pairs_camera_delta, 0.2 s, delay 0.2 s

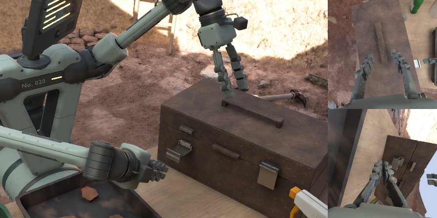R -11 147 1003, 45 20 87, 40 -91 1, 5. L 174 -57 1046, 34 92 19, -60 37 -71, 52. Camera 705, 6 -86 -50

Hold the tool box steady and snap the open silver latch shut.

R: position x=+1 y=+2 z=+3 rotation rx=+0.2 ry=+0.5 rz=-0.4 grip=+3 | L: position x=+1 y=+1 z=-1 rotation rx=-0.6 ry=+0.1 rz=-0.3
